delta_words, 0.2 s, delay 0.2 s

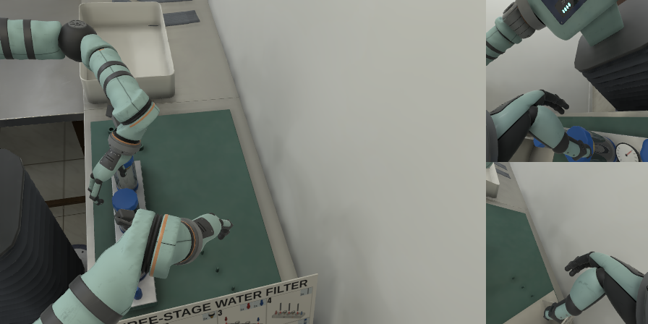R 13 625 255, 0 100 0, 75 0 66, 66, tips 13 0 105, 18 79 105, 3 78 105. L -198 756 436, 1 100 0, 55 -1 84, 68, tips 14 1 105, 18 -79 105, 3 -79 105. Base. Camera 985, 11 81 57, 99 -14 0

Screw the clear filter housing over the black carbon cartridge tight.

R right 0 tipaway 0 open 1t500499500i500500500m500501500 L left 44 up 25 away 17 tipaway 0 close 1t499499500i500500500m500500500 B500500500
